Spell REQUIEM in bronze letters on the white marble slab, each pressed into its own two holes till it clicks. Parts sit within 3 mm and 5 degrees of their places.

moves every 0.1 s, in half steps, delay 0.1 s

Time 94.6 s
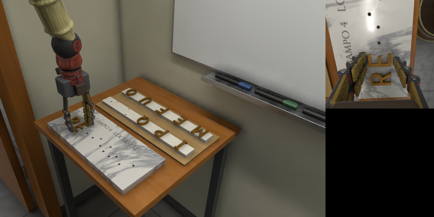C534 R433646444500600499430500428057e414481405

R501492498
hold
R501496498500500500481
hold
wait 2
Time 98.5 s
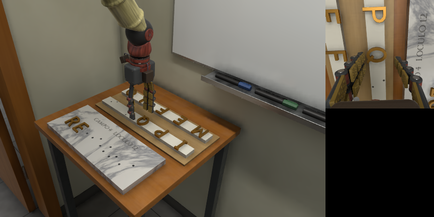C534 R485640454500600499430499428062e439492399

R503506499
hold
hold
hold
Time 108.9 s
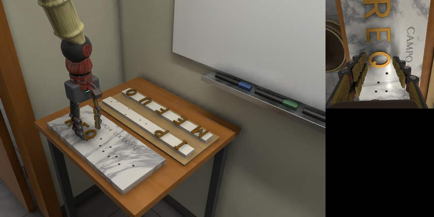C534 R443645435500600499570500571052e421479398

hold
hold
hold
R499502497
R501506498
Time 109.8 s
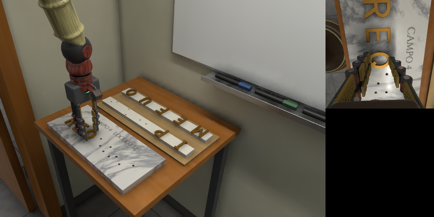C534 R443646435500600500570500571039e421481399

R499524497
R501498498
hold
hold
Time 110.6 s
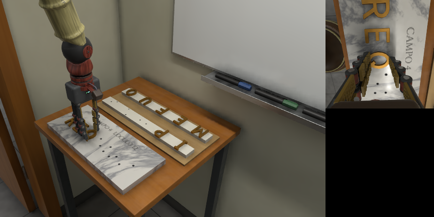C534 R443646435500600500570500571039e421480399

R499476497
R510462511
R523458527500500500524
R541464547
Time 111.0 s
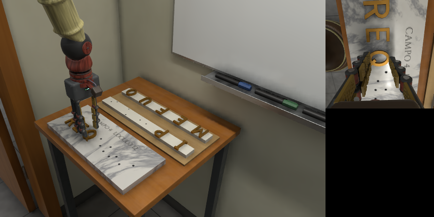C534 R444641437500600500570500571039e420476397

R553474562
R562482574
R564486575
R565490576
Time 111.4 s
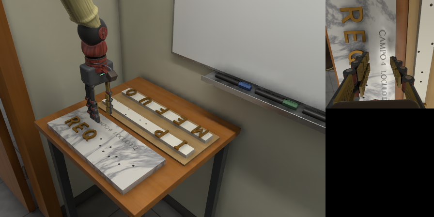C534 R454636449500600499570501572047e423479399

R565492576
R564496578
R564500578
R562504574
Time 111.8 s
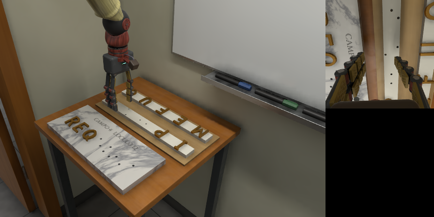C534 R470635468499600499570501572063e430493406

R558506569
R552508561
R545510552
R536512541
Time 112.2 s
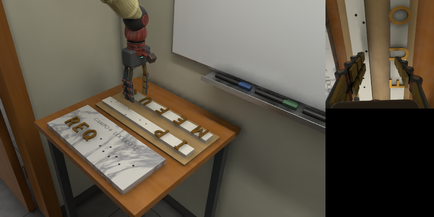C534 R482638482499600498570502572063e435509411

R526514530
R515514517
R507512507
R502506501
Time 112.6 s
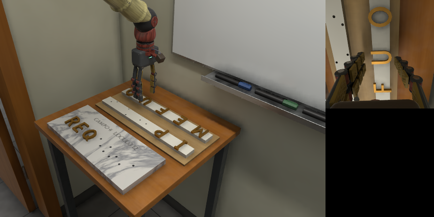C534 R487641488500600499570501572063e436518413

hold
hold
hold
R499502497
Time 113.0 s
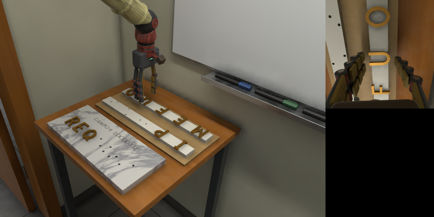C534 R487642488500600499570500572063e436518413

R499510497
R499516497
R499514497
R499510497
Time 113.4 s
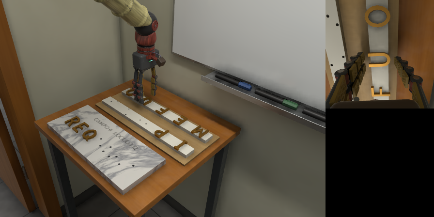C534 R487645488500600499570501572063e437521414

R499506497503500499500
hold
hold
hold
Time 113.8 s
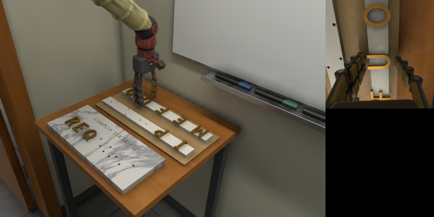C534 R487647488500600500570500572063e437521413

R498496496500500500473
hold
R498498499
hold
hold
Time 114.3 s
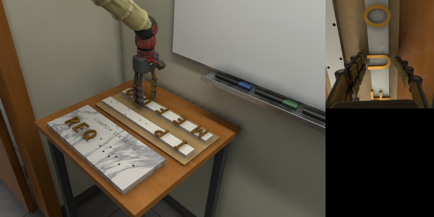C534 R487647489500600500570500572057e437522413

hold
hold
hold
hold
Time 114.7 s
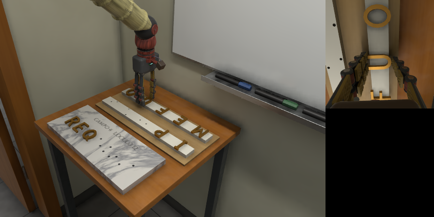C534 R487647488500600500570500572049e437522414

hold
hold
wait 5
R499486497
R499476494
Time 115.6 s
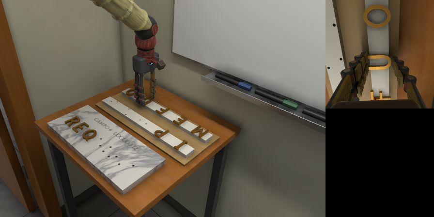C534 R487647488500600500570500572049e437521413

R496464488
R488458478500502500500
R475456456500518500500
R465462436499538502500
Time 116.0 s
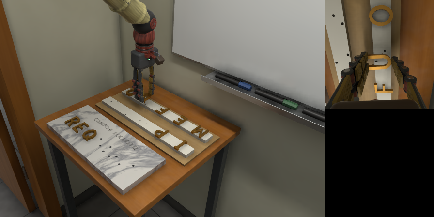C534 R486640486501600501571499570049e436514412

R460470425499566502500
R460478425497590501500
R463486432497604501500
R466492441499606502500
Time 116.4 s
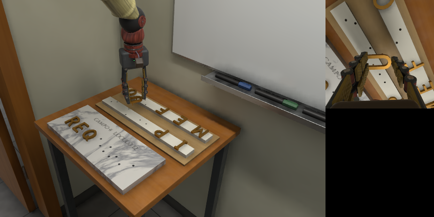C534 R477635471501600501597499524049e433496406

R470494446499606502500
R474494448497606501500
R474494451497606501500
R474494451500606500500
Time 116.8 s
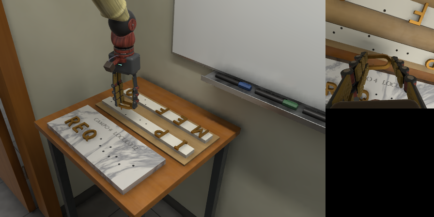C534 R470634458500600500580500440049e430486401

R473496450500606500500
R471496449500606500500
R472498447499606502500
R470500446499606502500
